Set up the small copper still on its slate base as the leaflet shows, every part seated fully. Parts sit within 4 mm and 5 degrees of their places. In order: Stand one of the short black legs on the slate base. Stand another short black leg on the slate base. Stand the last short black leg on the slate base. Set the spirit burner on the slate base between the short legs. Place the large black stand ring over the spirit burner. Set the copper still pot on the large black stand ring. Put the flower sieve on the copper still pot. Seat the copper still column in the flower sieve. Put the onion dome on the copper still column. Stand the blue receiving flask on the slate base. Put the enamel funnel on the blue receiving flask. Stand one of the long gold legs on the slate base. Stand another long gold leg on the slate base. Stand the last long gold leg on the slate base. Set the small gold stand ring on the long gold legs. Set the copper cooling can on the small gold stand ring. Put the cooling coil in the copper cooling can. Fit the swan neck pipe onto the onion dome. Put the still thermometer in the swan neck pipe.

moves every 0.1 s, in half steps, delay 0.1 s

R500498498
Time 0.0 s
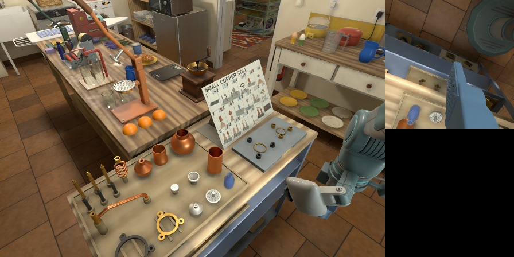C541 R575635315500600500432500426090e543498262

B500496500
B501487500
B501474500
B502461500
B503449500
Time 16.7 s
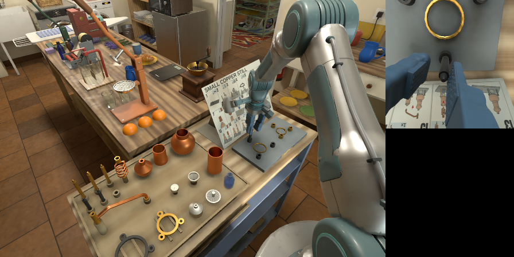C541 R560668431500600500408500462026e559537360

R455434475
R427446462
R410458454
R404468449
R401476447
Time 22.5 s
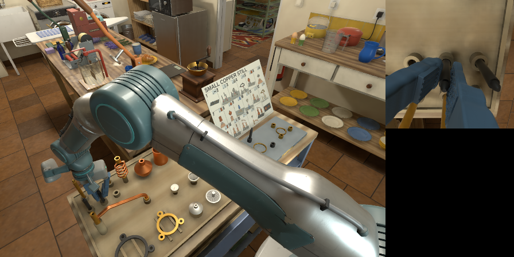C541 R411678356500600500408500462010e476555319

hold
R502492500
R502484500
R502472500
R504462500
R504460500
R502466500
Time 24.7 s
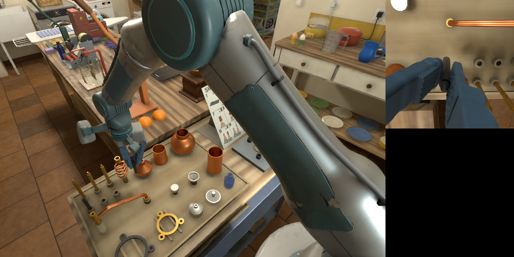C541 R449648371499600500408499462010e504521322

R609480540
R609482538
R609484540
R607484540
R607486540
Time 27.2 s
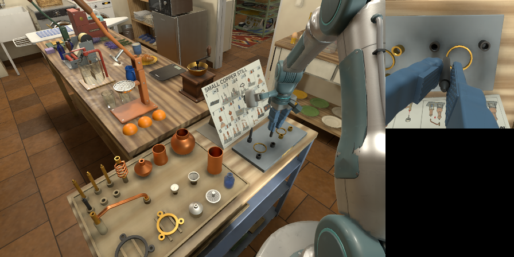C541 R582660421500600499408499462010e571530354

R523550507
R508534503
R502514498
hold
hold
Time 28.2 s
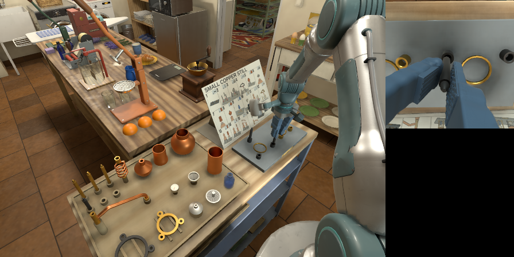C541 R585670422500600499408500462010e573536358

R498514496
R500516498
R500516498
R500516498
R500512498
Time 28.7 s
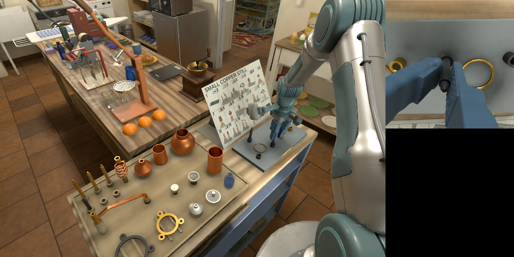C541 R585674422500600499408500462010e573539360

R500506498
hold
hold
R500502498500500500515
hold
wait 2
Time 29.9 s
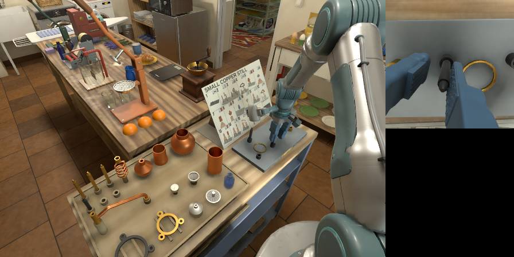C541 R585676422500600499408500462026e573539360

R498462496
R498444496
R498432496
R481432490
R453442477
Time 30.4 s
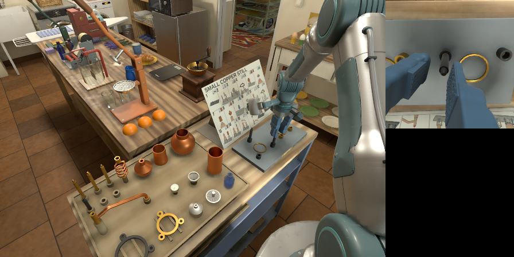C541 R584664422500600500408500462026e572531355

R422456465
R405468458
R396478455
R394484454
R392488454
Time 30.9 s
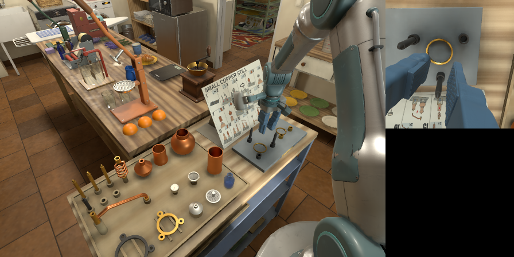C541 R562655413501600500408501462026e559521347

R392490454
R394492454
R394494454
R392496454
R392496454
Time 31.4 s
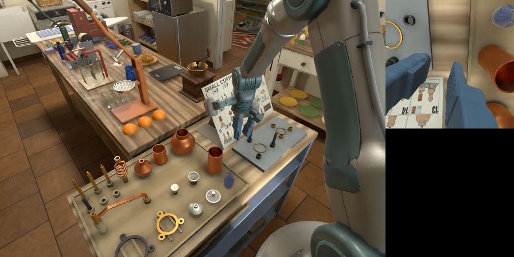C541 R532654401501600499408501462026e544517341

R392496454
R392498454
R392500454
R394500454
R394502454
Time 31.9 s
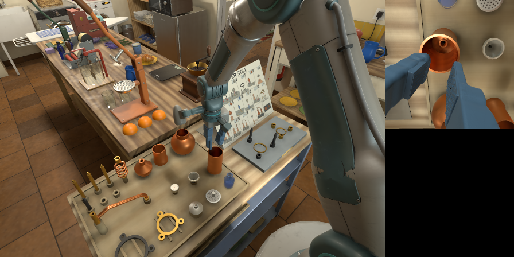C541 R507654391501600500408501462026e529516335

R392502454
R392502454500500502500
R392502454
R392502454
R392504454
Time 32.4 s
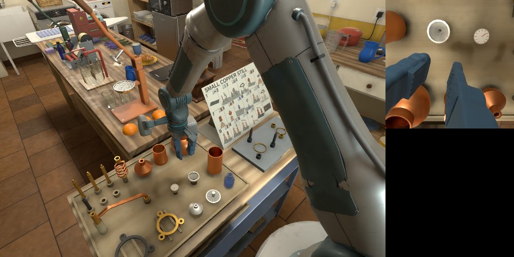C541 R479655380501600500408501462026e515519329

R394504454
R394504454
R394506456
R394506456
R394506456
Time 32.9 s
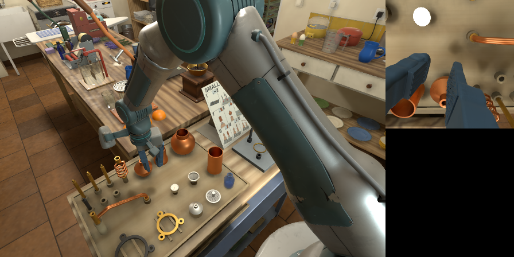C541 R452657369501600500408501462026e500526323

R394506454
R394508454
R392508456
R395508458
R397510457
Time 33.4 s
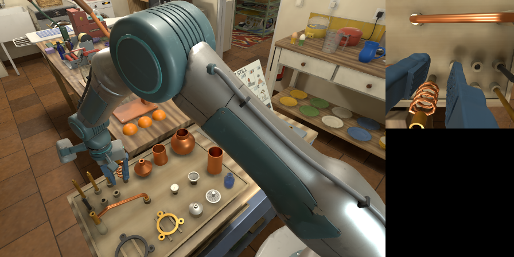C541 R424659358501600500408501462026e485537317

R405510458
R418510465
R437508473
R458508483
R477504491
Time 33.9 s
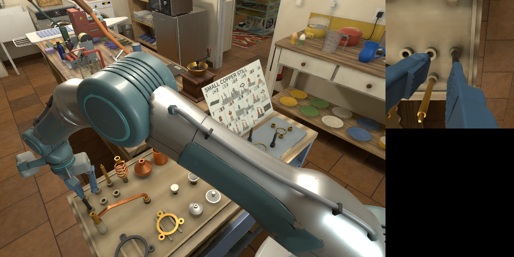C541 R402663349501600500408501462026e475550313

R494502497
hold
hold
R502496500
hold
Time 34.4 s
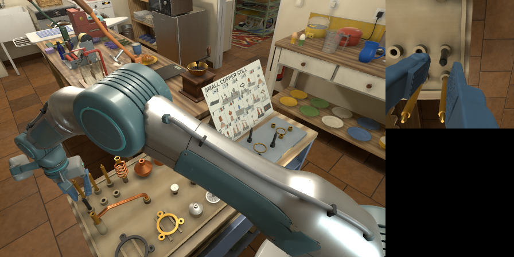C541 R400663348501600500408501462026e475551312

R502498500
R504508500
R506522499
R506538499
R504546502
R504544502
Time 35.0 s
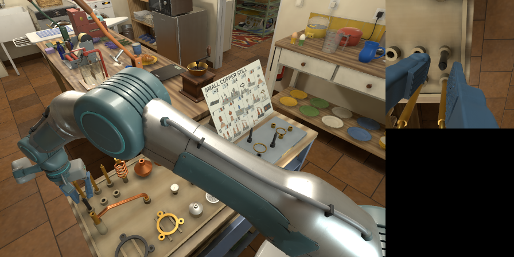C541 R400669348501600500408501462026e473555313

R504538500
R504528500
R504518500
R506508501
R508502501
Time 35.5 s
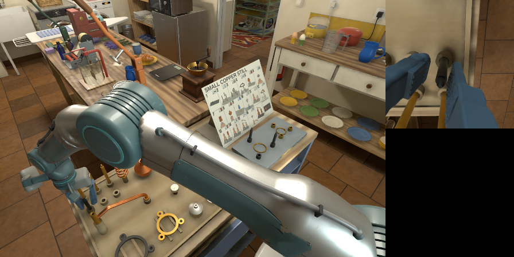C541 R401678348501600500408501462026e472560314

hold
hold
hold
R502496500500500500474
hold
hold
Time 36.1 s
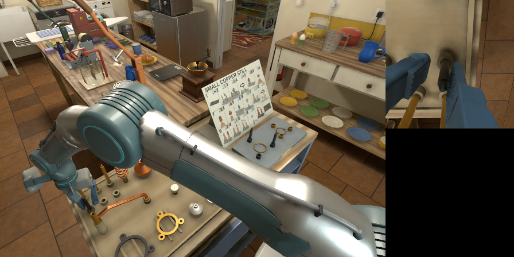C541 R401678348501600500408501462011e472559314

hold
R502492500
R502482500
R502470500
R502462500
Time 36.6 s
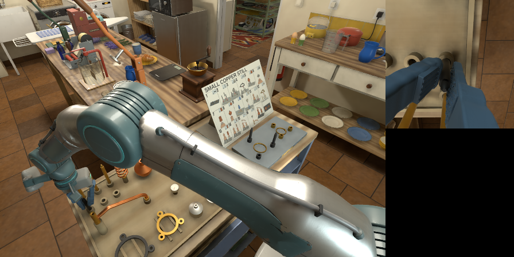C541 R401676349501600500408501462011e472558314

R504462500
R504466500
R504478500
R502488500
hold
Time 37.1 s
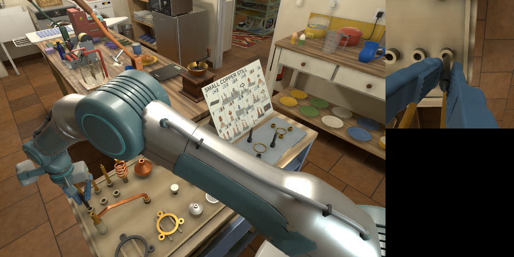C541 R401669348501600500408500462011e474554313

R504496500
hold
R512490503
R525480507
R548468517
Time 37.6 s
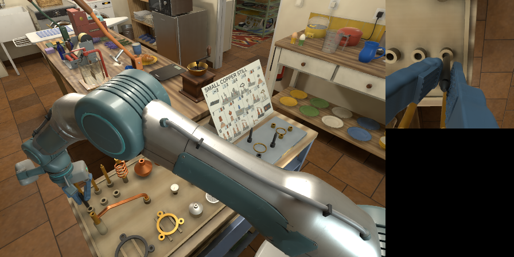C541 R402668349501600500408501462011e475551313

R575462526
R594460532
R603462535
R605464536
R605466536
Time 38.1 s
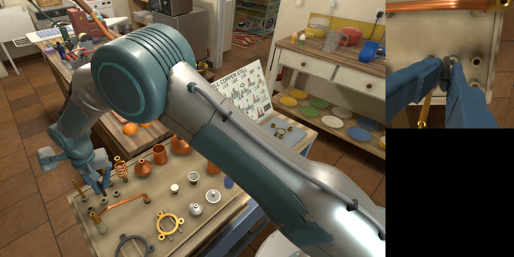C541 R422660356500600500408500462011e488534317

R607468536
R607470536
R607472536
R607472536
R607474536
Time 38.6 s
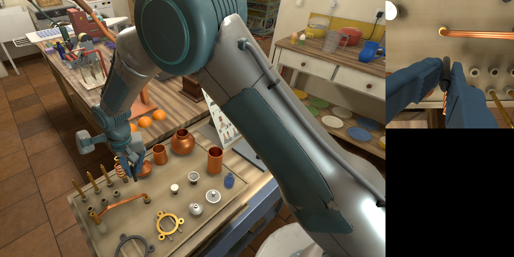C541 R449653365500600500408500462011e504521321

R609476536
R609478536
R607478536
R607480536
R607482536
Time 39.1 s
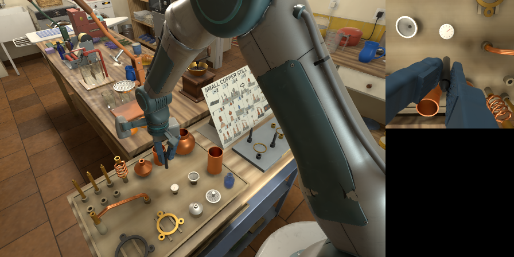C541 R476647374500600500408500462011e519513324

R609484536
R607484536
R607486536
R607490536
R609492536
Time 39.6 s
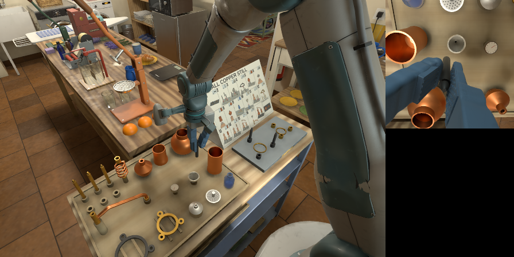C541 R504644384500600499408499462011e534509327

R609494536
R607498536
R607502536
R607508536
R607514534
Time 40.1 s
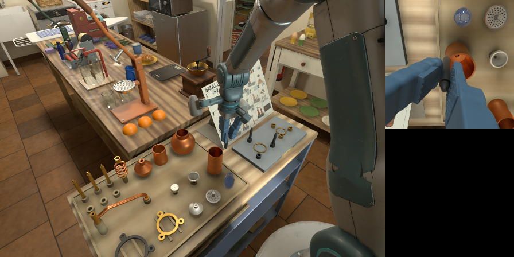C541 R534645394500600499408499462011e547509332

R605520534
R603530535
R594542534
R586558529
R567568523
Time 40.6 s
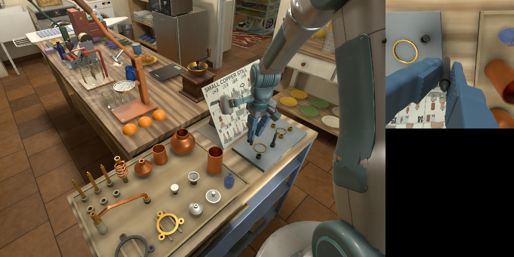C541 R557653402500600499408499462011e559517343

R546570515
R525560507
R510544501
R502526498
R500510498
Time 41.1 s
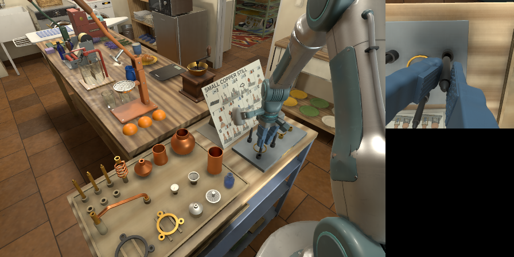C541 R565668406500600499408500462011e562525351

hold
hold
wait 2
R500496496
R497496494
hold
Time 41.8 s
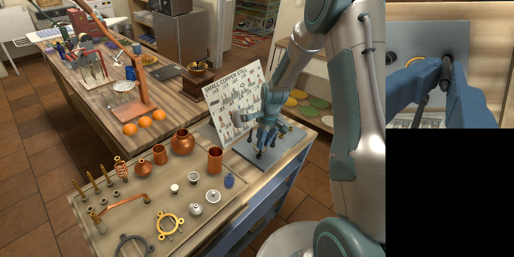C541 R565669405500600499408500462011e562526351

hold
hold
R500502498
R498508498
R498514498
R500514498
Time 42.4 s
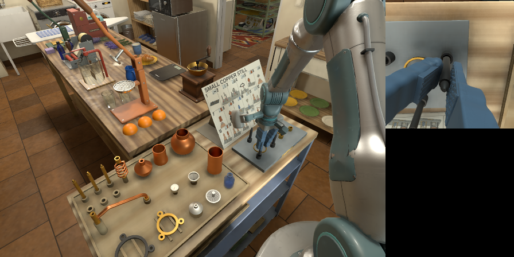C541 R565670405500600499408500462011e562527352

R502514498
R502514498
R500514498
R500512496
R500506496
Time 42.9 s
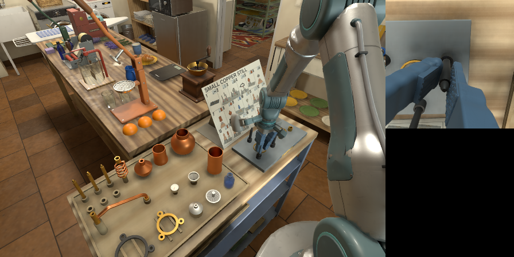C541 R565675406500600499408500462011e562530355

hold
hold
R500502496500500500515
hold
hold
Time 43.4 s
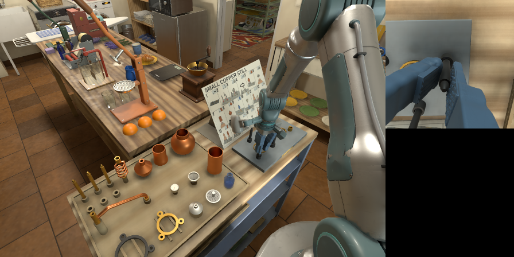C541 R565676405501600500408500462025e562530355

hold
R500494498
R498492496
R496480496
R498464496
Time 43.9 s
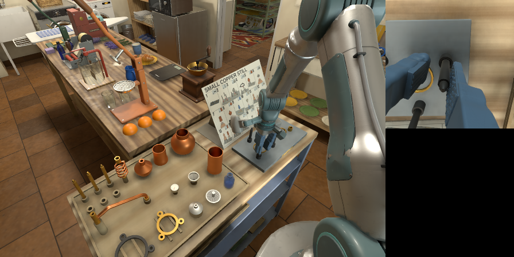C541 R564674405500600499408500462026e562529354

R500446496
R500436496
R488438487500502500500
R467448472500504500500
R442462452500508500538
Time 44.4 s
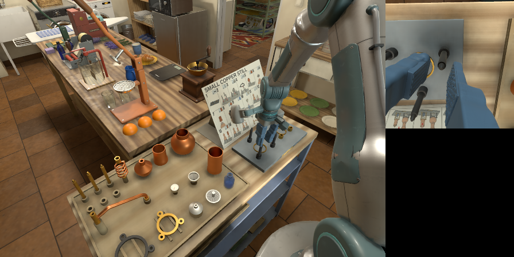C541 R562661403500600500407500463026e560520346

R425474438500510500500
R415484429498512500500
R413492427498512500500
R413498427500512502500
R413502427500512502500
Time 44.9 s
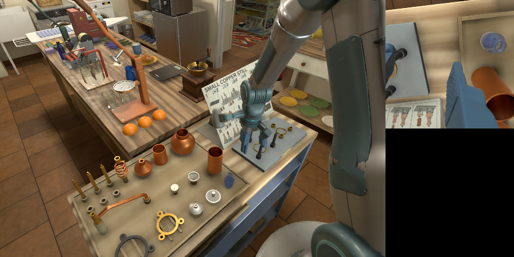C541 R541657386501600500404501473064e548512337

R413502427500512502500
R413504427500512502500
R413508427500510502500
R413512429498510502500
R412514430498512500500
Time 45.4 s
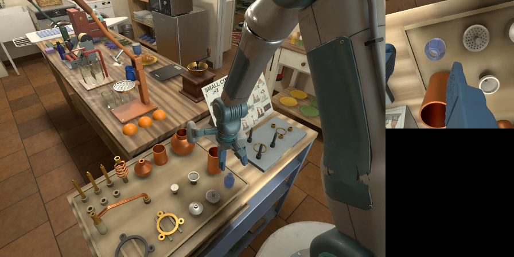C541 R518660369501600500402501482064e535510329

R413516429500512500500
R413520427500512502500
R415524429500510502500
R424528436498510502500
R436532449498508502500
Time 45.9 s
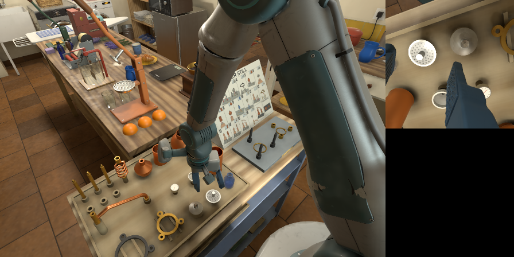C541 R497665351501600501400501492064e518513323

R456532463498506502500
R473530477500504502500
R489520489
hold
hold
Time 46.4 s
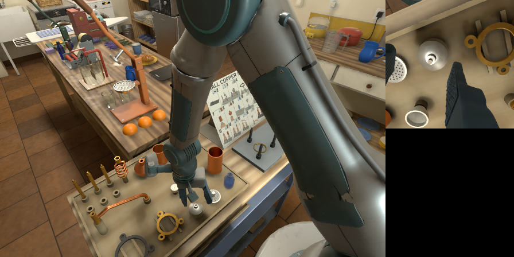C541 R490672346501600500400501496064e511517323

hold
hold
hold
R502498500
hold
hold
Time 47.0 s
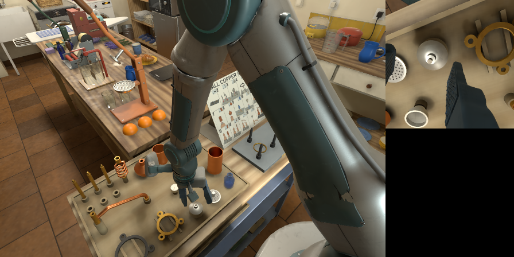C541 R490672346500600500400500496064e511517324

hold
R502516500
R502536500
R502554500
R500556500
R502548498
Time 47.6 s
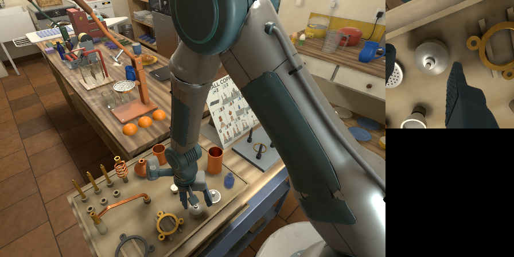C541 R490680347501600500400501496064e506525329

R502532496
R504514498
R506502499
hold
hold
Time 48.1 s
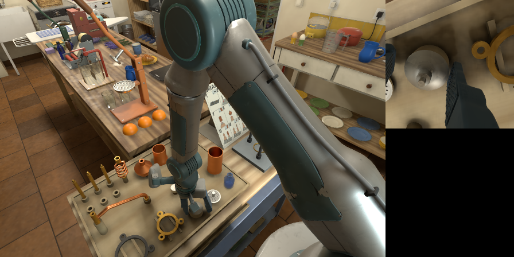C541 R491686347500600500400500496064e504528331

hold
R502498498500500500460
R502498498500500500460
R502498498500500500460
R500498498500500500460
R500498498500500500490
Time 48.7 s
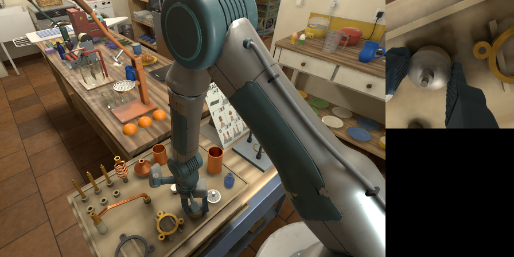C541 R491686347501600500400501496048e504528331

R502498498500500500490
R502494500500500500490
R502484500
R502474498
R502464498
R502462498
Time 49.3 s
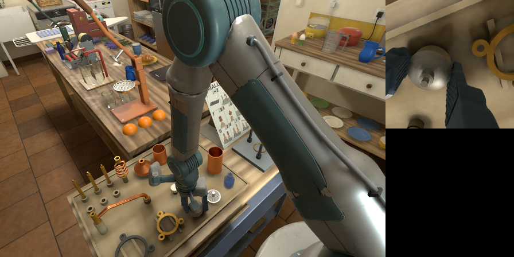C541 R491683347500600500400500496048e506525329

R500466498
R500478498
hold
hold
hold
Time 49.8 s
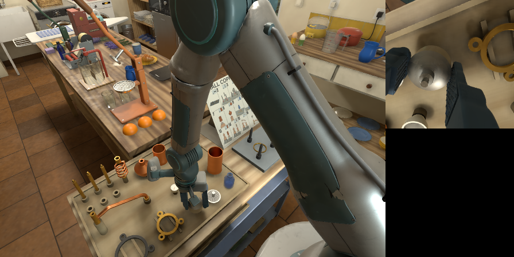C541 R491677346501600500400501496048e508521327

R506478503
R515458510500496500500
R533438526500492500500
R551432543500488500500
R565432557500484500500
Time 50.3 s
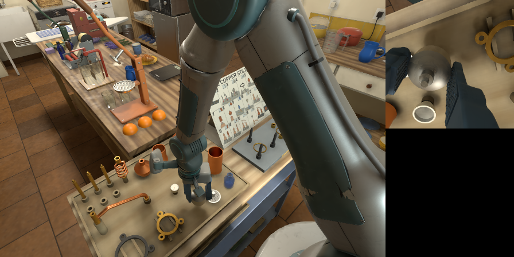C541 R497667352500600500400500490048e518514324

R572438564500482500500
R576444568500480498500
R578450570500480498500
R581458573500478498500
R581462573502478498500
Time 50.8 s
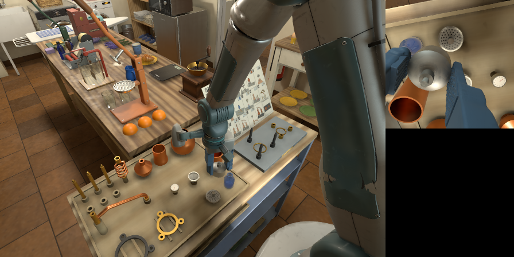C541 R518653371500600499404499471048e536507325

R583468575502478498500
R583472575502478498500
R585480575500478498500
R585484575500478498500
R585492577502478498500
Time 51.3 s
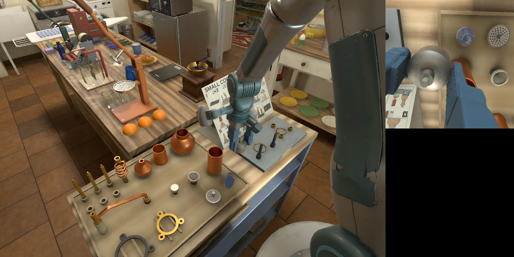C541 R537647389500600499411499455048e548508331

R585502577502478498500
R583514575502478498500
R581526573502480498500
R576544568502480498500
R569562561502482498500
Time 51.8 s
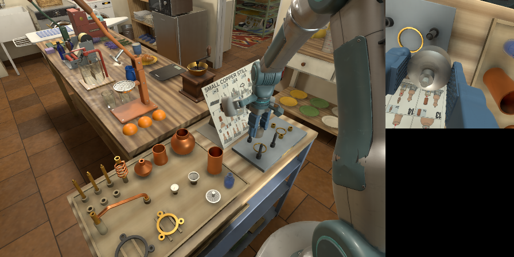C541 R558652408500600499421500439048e558518344

R554582546502486498500
R538592534502490500500
R520590518
R509580507502498500500
R502558500
